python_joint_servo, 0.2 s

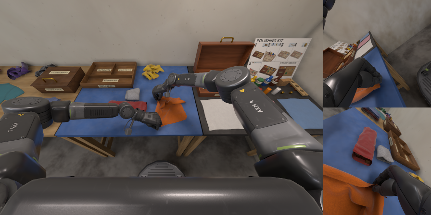R joints 83 6 -124 51 -36 30 123, 562 26 23, 0 0 -100, 31 95 0, 0, tips 15 40 126, 20 55 127, 4 51 126, -13 47 122, -27 49 110. L joints 69 42 -107 106 101 -23 -46, 337 29 27, 0 -21 -98, 0 98 -21, 0, tips 15 -42 126, 22 -48 125, 3 -50 127, -13 -47 122, -28 -49 110. Torso joints 362. Base. Head 0 54. Camera 68 1 624, 58 0 -82, 0 -100 0
right.servo_j([1.449, 0.104, -2.164, 0.890, -0.636, 0.527, 2.152])
right.gripper.move(0.000)
right.move_thumb(0.015, 0.040, 0.126)
right.move_index(0.020, 0.055, 0.127)
right.move_middle(0.004, 0.051, 0.126)
right.move_ring(-0.013, 0.047, 0.122)
right.move_little(-0.027, 0.049, 0.110)
left.servo_j([1.210, 0.725, -1.859, 1.851, 1.760, -0.400, -0.798])
left.gripper.move(0.000)
left.move_thumb(0.015, -0.042, 0.126)
left.move_index(0.022, -0.048, 0.125)
left.move_middle(0.003, -0.050, 0.127)
left.move_ring(-0.013, -0.047, 0.122)
left.move_little(-0.028, -0.049, 0.110)
torso.move(0.362)
base.move(0.000, 0.000, 0.000)
head.move(0.000, 0.951)

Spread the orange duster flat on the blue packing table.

right.servo_j([1.461, 0.109, -2.168, 0.904, -0.636, 0.526, 2.160])
right.move_thumb(0.017, 0.065, 0.116)
right.move_index(0.020, 0.039, 0.121)
right.move_middle(0.004, 0.045, 0.123)
left.servo_j([1.222, 0.727, -1.861, 1.861, 1.754, -0.402, -0.782])
left.move_thumb(0.017, -0.066, 0.116)
left.move_index(0.019, -0.036, 0.120)
left.move_middle(0.004, -0.041, 0.122)
